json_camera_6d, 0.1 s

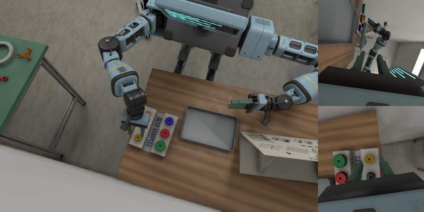R -103 120 954, -6 71 71, -98 -19 11, 48. L 324 -8 940, -100 2 4, -4 -37 -93, 36. Base. Camera 1792, -3 -37 -93
{"right": {"position": [-0.103, 0.120, 0.954], "rotation": [-0.206, 0.683, -0.700, -0.977, -0.186, 0.106], "gripper": 0.048}, "left": {"position": [0.324, -0.008, 0.940], "rotation": [0.004, 0.930, -0.367, -0.039, -0.367, -0.929], "gripper": 0.036}, "base": [0.000, 0.000, 0.000]}

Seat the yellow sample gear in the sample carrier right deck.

{"right": {"position": [-0.125, 0.089, 0.955], "rotation": [-0.208, 0.684, -0.699, -0.976, -0.187, 0.108], "gripper": 0.048}, "left": {"position": [0.323, -0.008, 0.940], "rotation": [0.005, 0.930, -0.368, -0.039, -0.368, -0.929], "gripper": 0.036}, "base": [0.000, 0.000, 0.000]}
